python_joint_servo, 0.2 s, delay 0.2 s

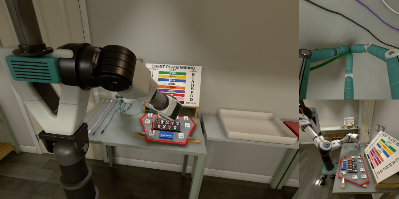R joints 41 29 -64 94 49 -61 59, 626 -7 886, 28 42 -86, 96 -13 25, 3, tips 0 -7 200, 9 5 200, -6 3 200. Torso joints 521. Base. Camera -415 -365 1549, 88 12 -46, 14 -99 2
arm.servo_j([0.721, 0.505, -1.110, 1.642, 0.861, -1.061, 1.024])
arm.gripper.move(0.003)
arm.move_thumb(0.000, -0.007, 0.200)
arm.move_index(0.009, 0.005, 0.200)
arm.move_middle(-0.006, 0.003, 0.200)
torso.move(0.521)
base.move(0.000, 0.000, 0.000)

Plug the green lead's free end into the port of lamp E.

arm.servo_j([0.754, 0.552, -1.081, 1.736, 0.902, -1.170, 1.083])
arm.gripper.move(0.001)
arm.move_thumb(0.000, -0.005, 0.199)
arm.move_index(0.001, 0.002, 0.198)
arm.move_middle(-0.003, 0.002, 0.200)
